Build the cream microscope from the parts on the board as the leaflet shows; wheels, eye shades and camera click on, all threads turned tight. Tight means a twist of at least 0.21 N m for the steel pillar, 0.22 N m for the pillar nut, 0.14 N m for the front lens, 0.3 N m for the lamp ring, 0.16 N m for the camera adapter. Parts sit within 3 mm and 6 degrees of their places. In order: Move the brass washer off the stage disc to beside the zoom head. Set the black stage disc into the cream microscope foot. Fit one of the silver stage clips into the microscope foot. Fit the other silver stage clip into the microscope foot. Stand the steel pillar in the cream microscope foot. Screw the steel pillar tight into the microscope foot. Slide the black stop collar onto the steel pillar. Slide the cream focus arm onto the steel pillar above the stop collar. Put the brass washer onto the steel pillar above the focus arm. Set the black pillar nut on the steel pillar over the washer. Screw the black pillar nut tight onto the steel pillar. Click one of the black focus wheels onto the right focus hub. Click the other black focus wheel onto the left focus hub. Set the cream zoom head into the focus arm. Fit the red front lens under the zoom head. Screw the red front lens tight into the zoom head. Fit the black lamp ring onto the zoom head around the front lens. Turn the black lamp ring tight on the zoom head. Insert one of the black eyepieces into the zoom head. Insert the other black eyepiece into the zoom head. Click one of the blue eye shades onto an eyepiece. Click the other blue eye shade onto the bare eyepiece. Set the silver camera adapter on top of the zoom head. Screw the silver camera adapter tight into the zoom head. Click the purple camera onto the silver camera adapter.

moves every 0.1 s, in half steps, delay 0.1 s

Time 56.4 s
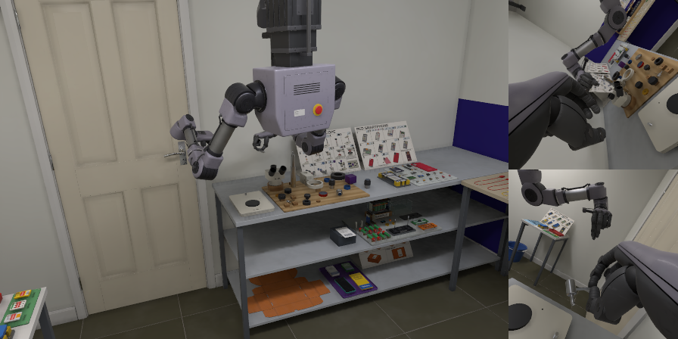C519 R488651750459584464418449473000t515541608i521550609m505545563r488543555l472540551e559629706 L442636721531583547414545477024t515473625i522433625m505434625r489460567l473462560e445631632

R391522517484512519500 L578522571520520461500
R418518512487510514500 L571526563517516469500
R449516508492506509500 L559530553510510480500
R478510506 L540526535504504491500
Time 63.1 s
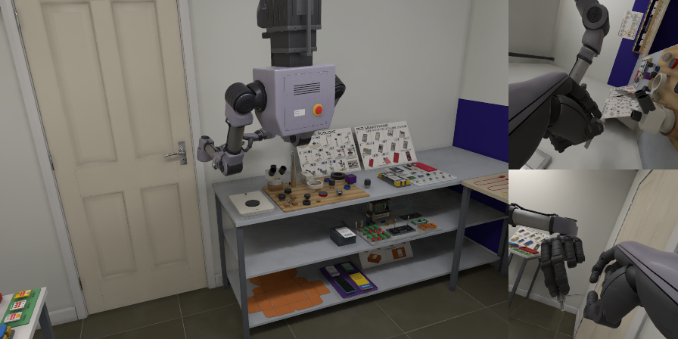C519 R470648757446573458424436486004t515533609i522560610m505544574r489540566l473537559e551622714 L471653745548556568421561506005t515464624i521444625m505444625r488457555l472460551e466633646

hold
R520496504507500495500
R544490507514500491500
R577482511522498484500
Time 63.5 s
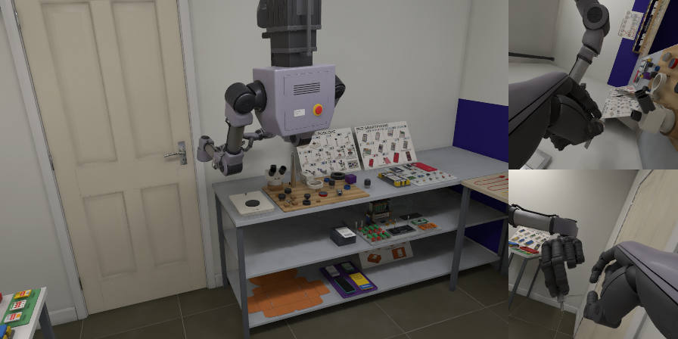C519 R473647758448576460423439484004t515533609i522560610m505544574r489540566l473537559e554624713 L471653745548556568421561506005t515464624i521444625m505444625r488457555l472460551e465633646

R601474514529498479500
R615470517535498477500
R615472517536498475500
R617472517536498473500
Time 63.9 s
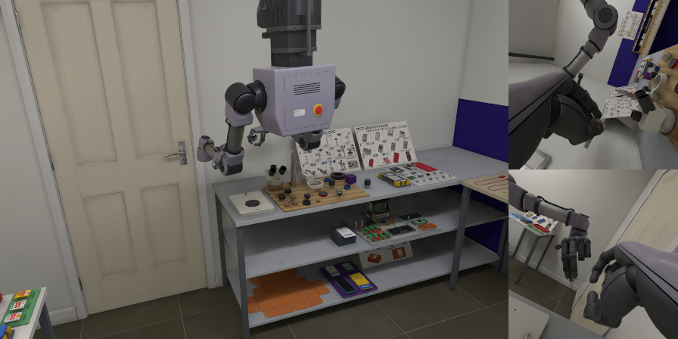C519 R495642762461590479415456471004t515533609i522560610m505544574r489540566l473537559e568628711 L471653745548556568421561506005t515464624i521444625m505444625r488457555l472460551e465633647

R621472518536498473500
R621472516536498475500
R619472518536498475500
R619474518534498472500
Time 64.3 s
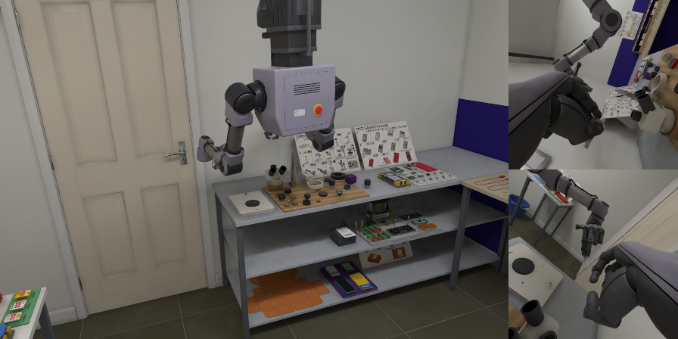C519 R522636767479598506409483462004t515533609i522560610m505544574r489540566l473537559e588628713 L471653745548556568421561506005t515464624i521444625m505444625r488457555l472460551e465633647

R615476517534498474500
R615476515536498475500
R611476514534500474500
R585482513526500481500
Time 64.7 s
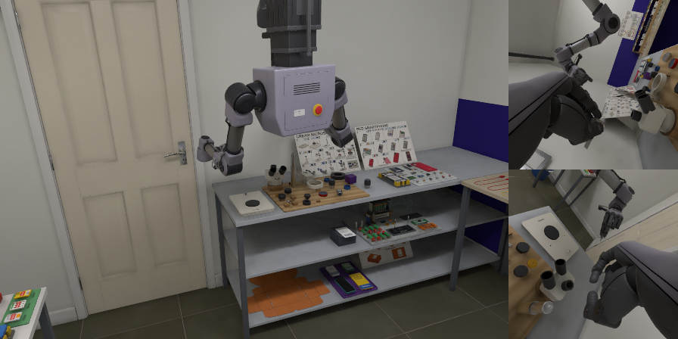C519 R548631772498595532409512460004t515533609i522560610m505544574r489540566l473537559e615619713 L471653745548556568421561506005t515464624i521444625m505444625r488457555l472460551e465633647

R555488509517498487500 L500500500
R526494503
hold
R500500500
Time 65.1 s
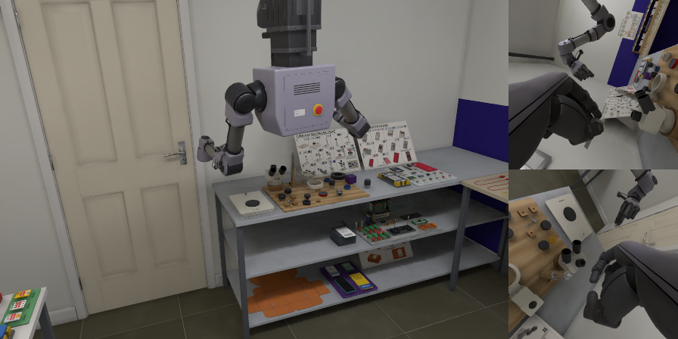C519 R559628774505591542411523462004t515533609i522560610m505544574r489540566l473537559e625613712 L471653745548556568421561506005t515464624i521444625m505444625r488457555l472460551e466633646

hold
B500499499
B496494492
B489484479
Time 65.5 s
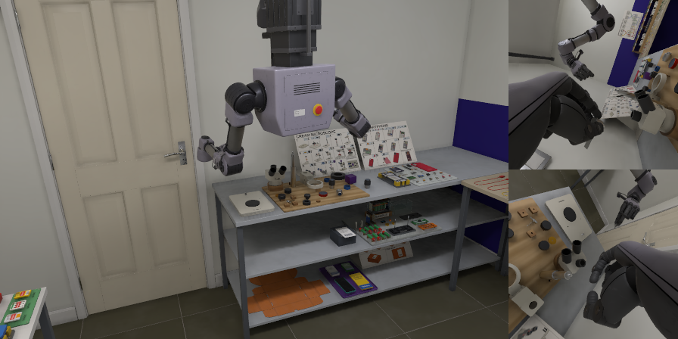C519 R559628774505591542410523462004t515533609i522560610m505544574r489540566l473537559e627613712 L472653745548556568421561506005t515464624i521444625m505444625r488457555l472460551e467633647

B481472464
B474462452
R504500501 B469455444
B466451438
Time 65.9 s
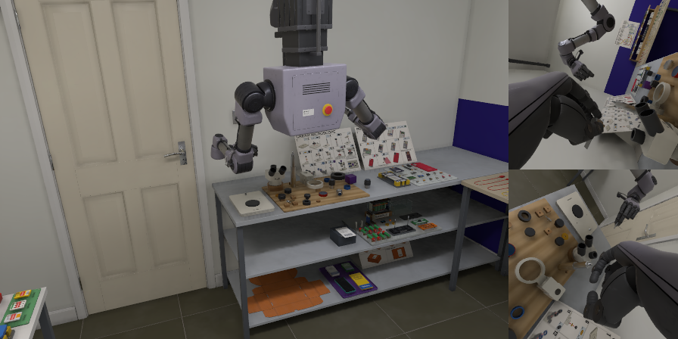C519 R592628769510591541406523473004t515533609i522560610m505544574r489540566l473537559e655613696 L501653750556556562422561516005t515464624i521444625m505444625r488457555l472460551e488633654

B464450436
B466453439
B470458445
B476466454
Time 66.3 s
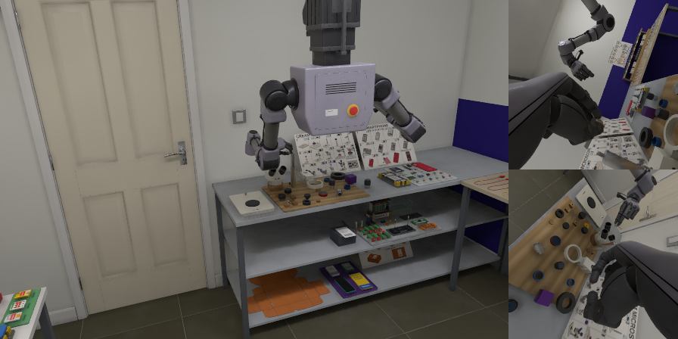C519 R643628752517591538403523491004t515533609i522560610m505544574r489540566l473537559e691612669 L550654751566556550426561530005t515463624i521444625m505444625r488457555l472460551e518633659

B483476468
B492488484
hold
hold
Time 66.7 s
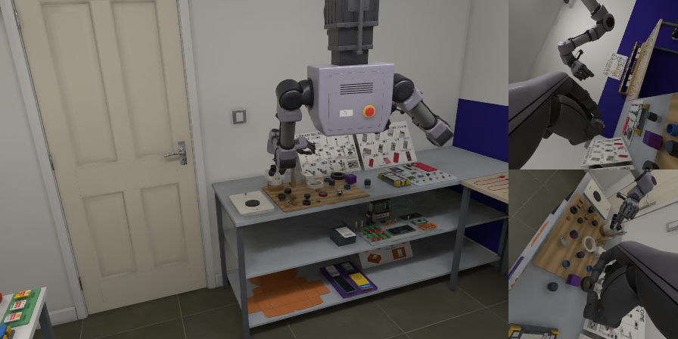C519 R664628741521591537403523499004t515533609i522560610m505544574r489540566l473537559e701613659 L572654748570556544429561536005t515463624i521444625m505444625r488457555l472460551e528633659

hold
hold
hold
Lt500490497i500506498m500506497
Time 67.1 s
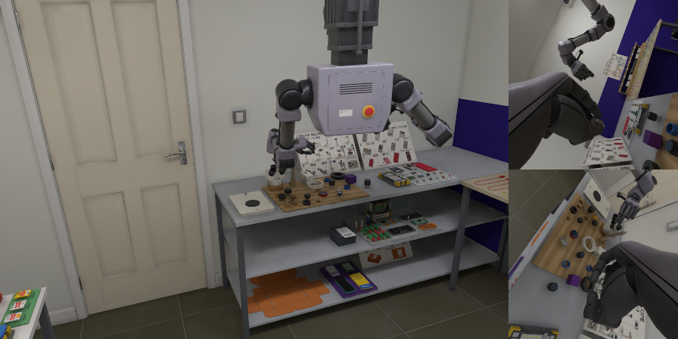C519 R663628742521591537403523499004t515533609i522560610m505544574r489540566l473537559e701613659 L570653748570556545429561536005t515463624i521444625m505444625r488457555l472460551e528633659

hold
hold
L487506495494490499500
L471516490486476499500
